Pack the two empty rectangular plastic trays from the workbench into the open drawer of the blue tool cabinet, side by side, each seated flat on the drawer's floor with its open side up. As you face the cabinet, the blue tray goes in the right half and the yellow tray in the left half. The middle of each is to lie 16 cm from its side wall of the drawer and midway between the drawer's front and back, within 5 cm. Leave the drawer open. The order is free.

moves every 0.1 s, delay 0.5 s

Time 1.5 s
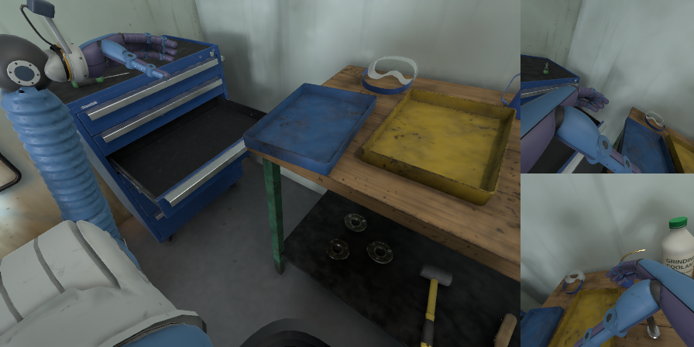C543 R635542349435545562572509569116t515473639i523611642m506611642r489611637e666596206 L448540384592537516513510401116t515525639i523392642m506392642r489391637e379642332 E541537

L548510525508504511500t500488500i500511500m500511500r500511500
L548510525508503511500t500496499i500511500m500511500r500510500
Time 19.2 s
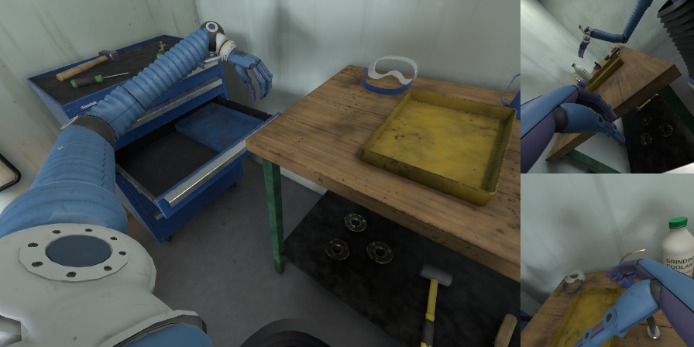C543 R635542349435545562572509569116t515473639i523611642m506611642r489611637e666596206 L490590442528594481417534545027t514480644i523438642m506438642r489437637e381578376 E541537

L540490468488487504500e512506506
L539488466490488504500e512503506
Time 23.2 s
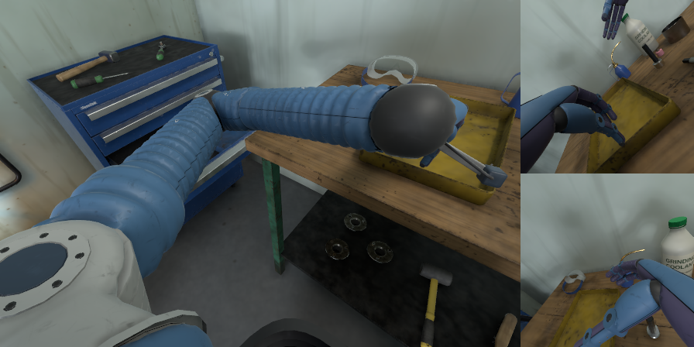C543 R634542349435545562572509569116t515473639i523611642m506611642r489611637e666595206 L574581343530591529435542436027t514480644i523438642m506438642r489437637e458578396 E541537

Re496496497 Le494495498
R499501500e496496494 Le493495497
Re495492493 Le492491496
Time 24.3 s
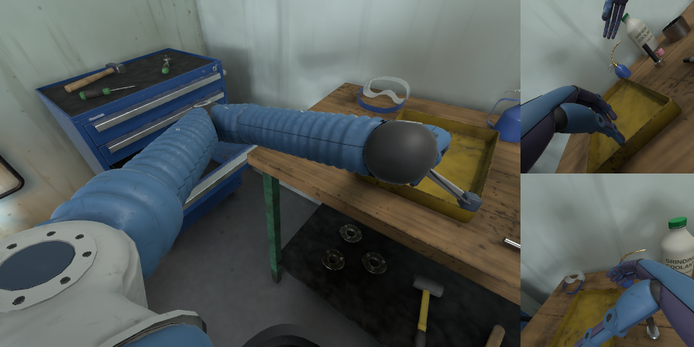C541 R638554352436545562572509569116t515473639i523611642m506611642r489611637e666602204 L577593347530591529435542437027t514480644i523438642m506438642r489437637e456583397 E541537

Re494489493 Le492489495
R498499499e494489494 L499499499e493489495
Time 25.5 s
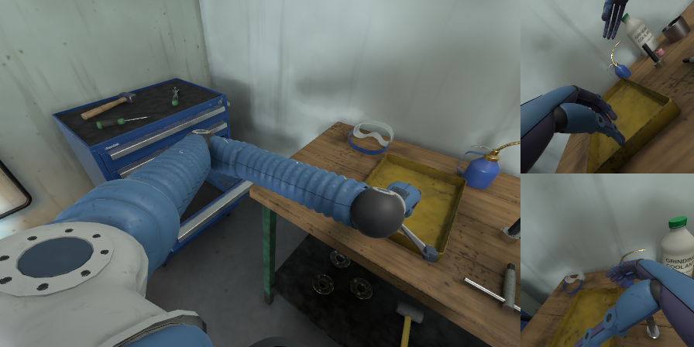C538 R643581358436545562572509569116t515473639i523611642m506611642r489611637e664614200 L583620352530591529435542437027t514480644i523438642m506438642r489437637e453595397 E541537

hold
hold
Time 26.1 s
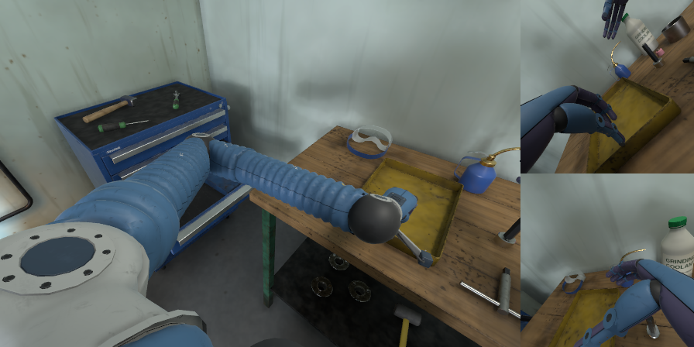C538 R643583358436545562572509569116t515473639i523611642m506611642r489611637e664615199 L583622353530591529435542437027t514480644i523438642m506438642r489437637e453596397 E541537

L497521501t501492500i500505498m500502499r500506500
L498524501t500498500i500503500m500503500r500502500e495509496
L499523500t500496500i500504500m500505500r500504500
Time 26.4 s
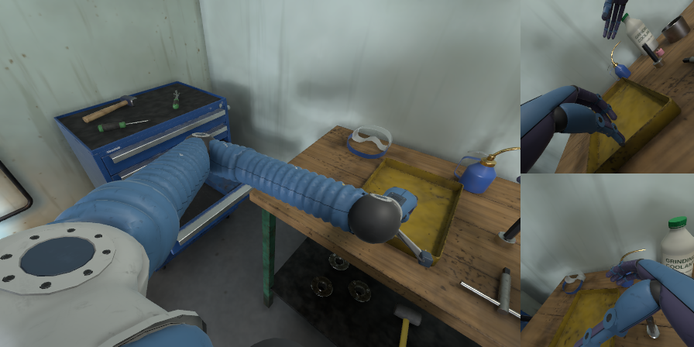C538 R643583358436545562572509569116t515473639i523611642m506611642r489611637e664615199 L583623353530591529435542437027t514480644i523438642m506438642r489437637e453596397 E541537

L499517500t500496500i500503501r500505500
L499512499i500505500m500505500
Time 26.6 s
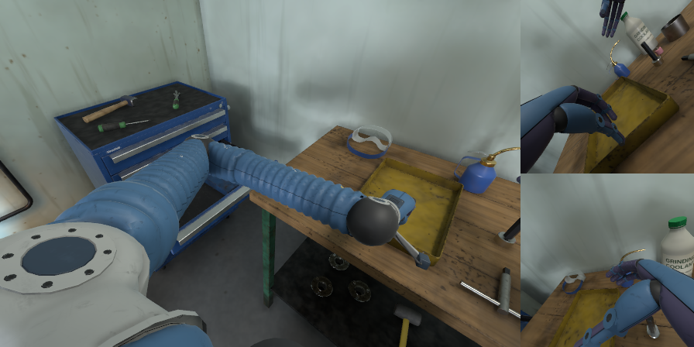C538 R643583358436545562572509569116t515473639i523611642m506611642r489611637e664614199 L582626353530591529435542437025t514479644i523439642m506438642r489438637e451598396 E541537

Lt500496500m500505500
L499500500t500496500i500503499m500502499
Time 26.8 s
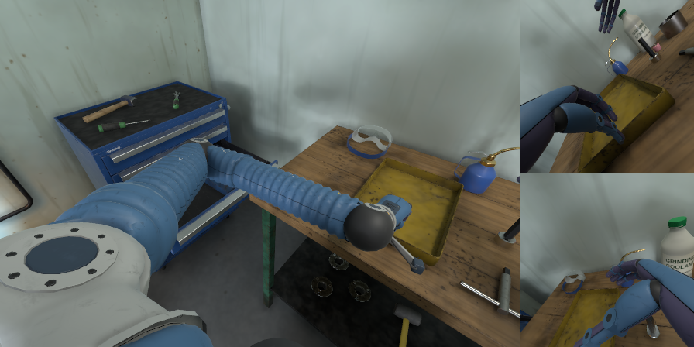C538 R643583358436545562572509569116t515473639i523611642m506611642r489611637e664614199 L582632353530591529435542437019t515474645i523442641m506440642r489442637e450601396 E541537

Lt501488499i499506497m500503498
Lt501485499i499506497m500503498r500504500
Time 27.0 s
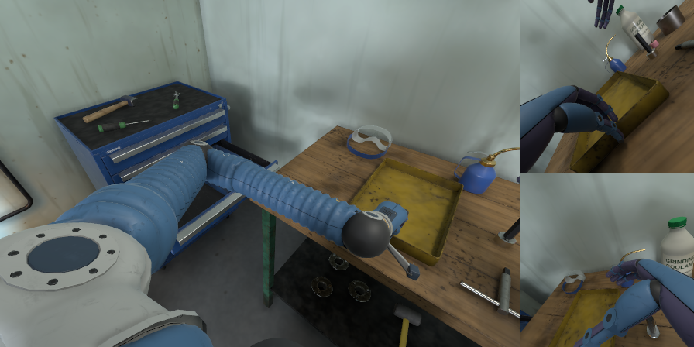C538 R643583358436545562572509569116t515473639i523611642m506611642r489611637e664615199 L582636353530591529435542437015t515474645i523444642m506443642r489444637e449602395 E541537

Lt501481498i498509496m500504498
L499495499
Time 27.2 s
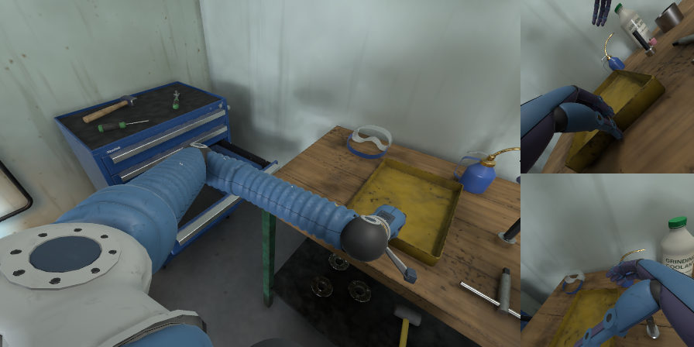C538 R643583358436545562572509569116t515473639i523611642m506611642r489611637e664615199 L582638353530591529435542437010t515471645i523447642m506446642r489446637e449603394 E541537

L500490499501501500500t501482498i498511496m500505499r500503499
L500482500r501504498
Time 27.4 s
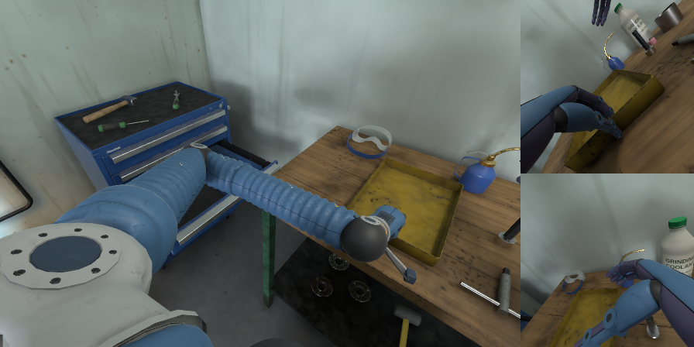C538 R643583358436545562572509569116t515473639i523611642m506611642r489611637e664615199 L582638353530591529435542437006t515469644i523448641m506447641r489447637e449603394 E541537

L500472501501500499500i499512496e504487505
L501463501e506483507
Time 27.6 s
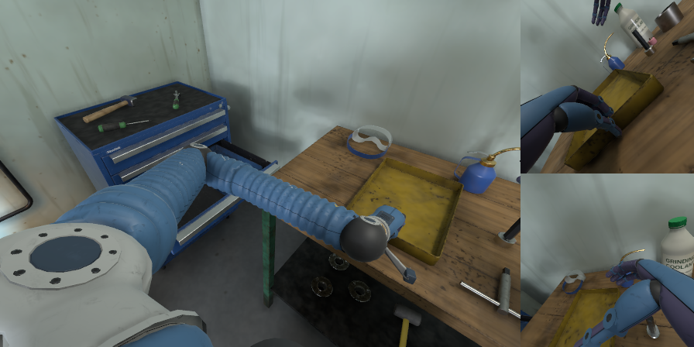C538 R643583358436545562572509569116t515473639i523611642m506611642r489611637e664615199 L582638353530591529435542437003t515466644i523448641m506448641r489449638e449603394 E541537

L501457501501500498500t501481498e507481507
L501453501502500498500e508480507
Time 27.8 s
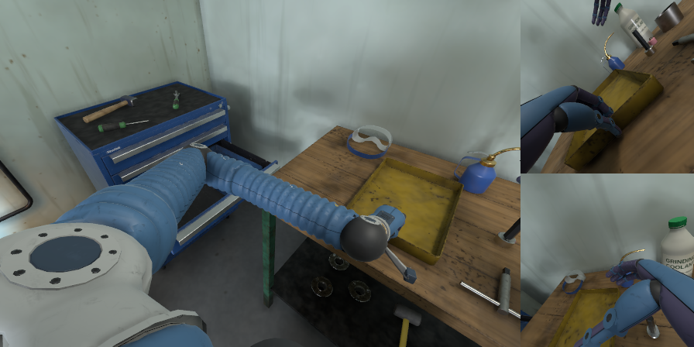C538 R643583358436545562572509569116t515473639i523611642m506611642r489611637e664614199 L582636353530591529434542437002t515466644i522448641m506449641r489449638e449603395 E541537

L501452502e509480506
L501454502502500499500e509480505
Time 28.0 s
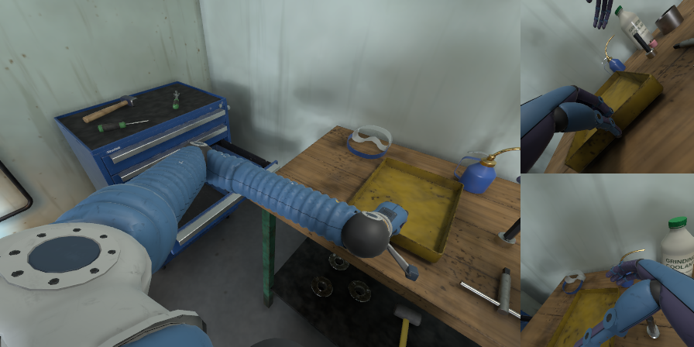C538 R643583358436545562572509569116t515473639i523611642m506611642r489611637e664614199 L582631354530591529434542437002t515466644i523449642m506449641r490449638e450600396 E541537

L501460501502500498500e507481505
L500467501503500498500
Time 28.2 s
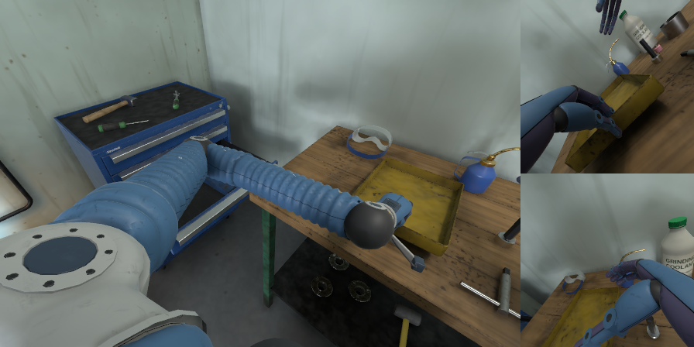C538 R643582358436545562572509569116t515473639i523611642m506611642r489611637e664614199 L583623354531590530435543437003t515467644i524448642m506449642r490449638e451596397 E541537

L500476500
L499486500502500498500
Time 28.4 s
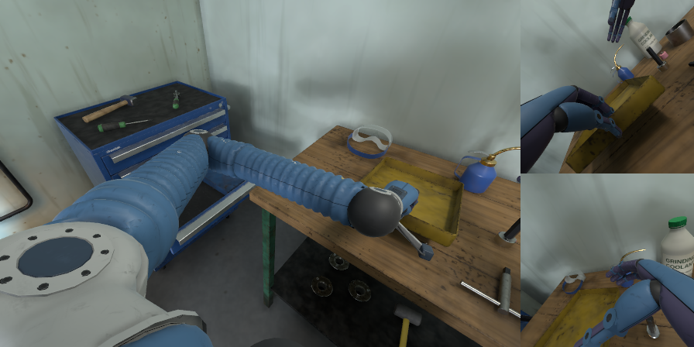C538 R643582358436545562572509569116t515473639i523611642m506611642r489611637e664614199 L583613354532590531435544438004t515467644i524448643m506448642r490448639e453592398 E541537

L499493500
hold
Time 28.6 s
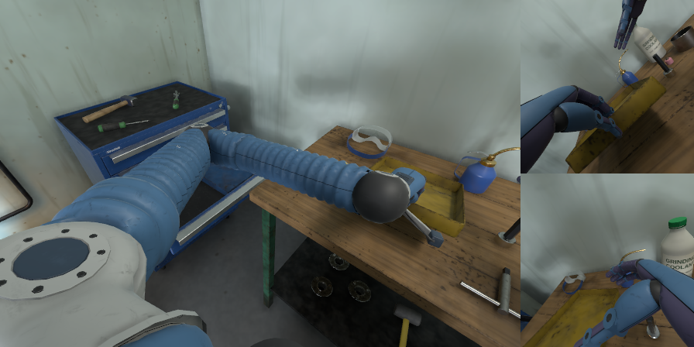C538 R643582358436545562572509569116t515473639i523611642m506611642r489611637e664614199 L584605355532590531435545438005t515468644i524447643m506448642r490447639e455587400 E541537

hold
hold
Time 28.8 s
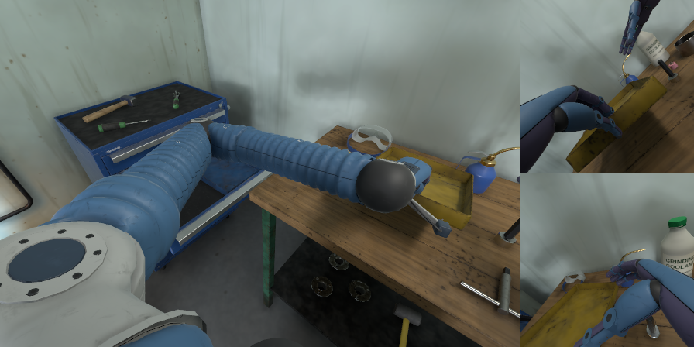C538 R643582358436545562572509569116t515473639i523611642m506611642r489611637e664614199 L584600355533589532436546439005t515468644i524447643m506448642r490447639e456585400 E541537

L495497502502498499500t502480498i497514493m499506496
L491496505501497499500
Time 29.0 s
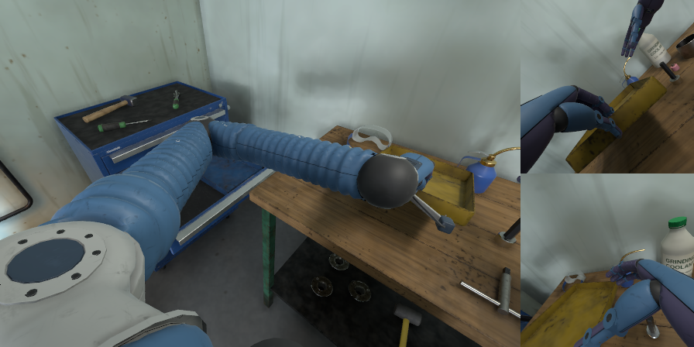C538 R643582358436545562572509569116t515473639i523611642m506611642r489611637e664614199 L584599355533589532436546439005t515468644i524448643m506448642r490447639e456585400 E541537

L485495510501495498500
L478494515501492498500e482496500
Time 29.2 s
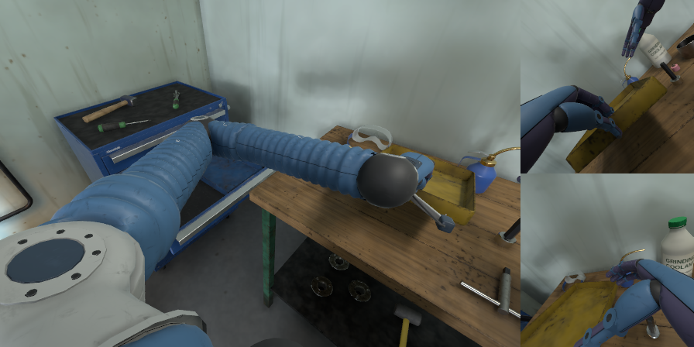C538 R643582358436545562572509569116t515473639i523611642m506611642r489611637e664614199 L584599355533589532436546439005t515468644i524447643m506448642r490447639e456585400 E541537

L471492521501489499500e476493501
L466491525500487499500e473494499
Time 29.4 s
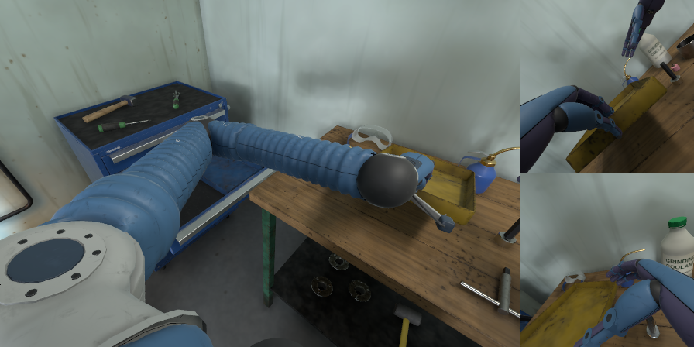C538 R643582358436545562572509569116t515473639i523611642m506611642r489611637e664614199 L583599356533589533436546438005t515468644i524448643m506448642r490447639e456585400 E541537

L460490529500484499500e468494499
L457490532501483499500e465492498
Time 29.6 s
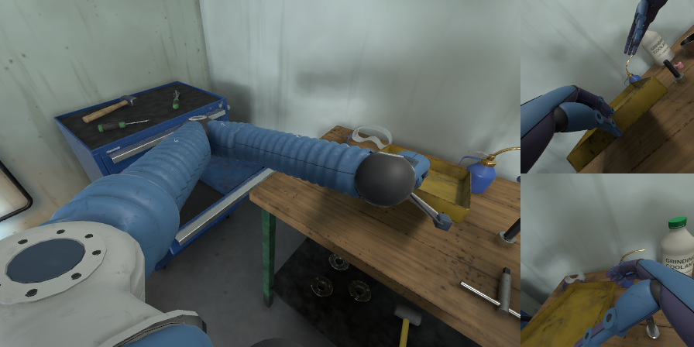C538 R643582358436545562572509569116t515473639i523611642m506611642r489611637e664614199 L581599358532589533438546436005t515468644i524448643m506448642r490447639e453585400 E541537

L455489533501482500500e463491498
L455489534500482500500e463491496
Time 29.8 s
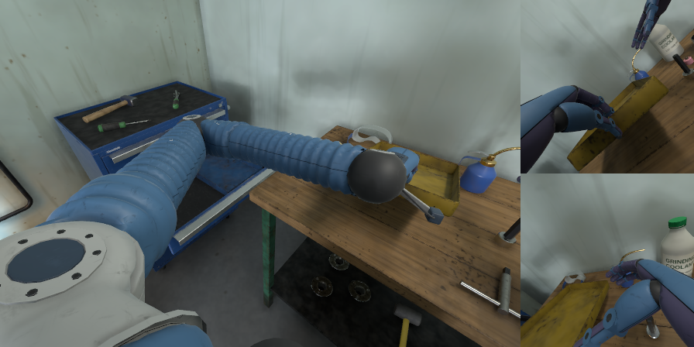C538 R643582358436545562572509569116t515473639i523611642m506611642r489611637e664614199 L575598362530589535444546431005t515468644i524448643m506448642r490447639e448583400 E541537

L456489534500482500500t503479498r500506497e464491495
L456491533501482500500e464491494
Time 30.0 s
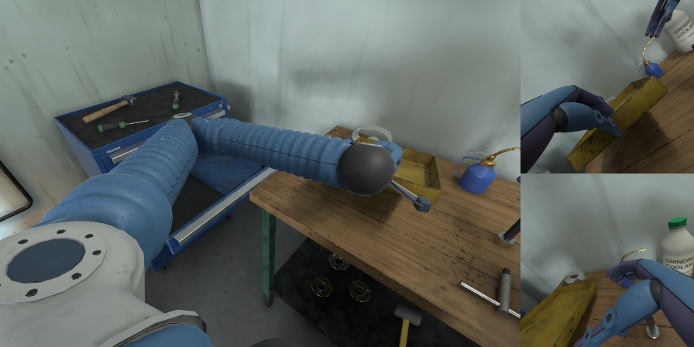C538 R643582358436545562572509569116t515473639i523611642m506611642r489611637e664614199 L567596368526589537452545425005t515468644i524448643m506448642r490447639e441582400 E541537

L455494531501483500500e465493491
L455498528500484500500e463493490
